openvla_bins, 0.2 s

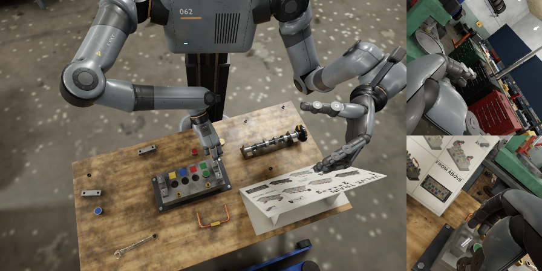R 39 50 912, 11 52 84, 37 77 -52, 46, tips 17 16 124, 26 78 125, 6 78 125, -13 40 67. L 217 -3 454, -99 16 -2, -15 -92 35, 96, tips 17 13 122, 29 -106 123, 6 -107 125, -18 -107 121. Base. Camera 1819, 0 -43 -90

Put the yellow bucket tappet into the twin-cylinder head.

139 102 153 130 116 115 124 128 128 128 128 128 128 128 128 128 128 128 128 128 128 128 128 128 128 255 128 128 128 128 128 128 128 128 128 128 128 128 128 128 128
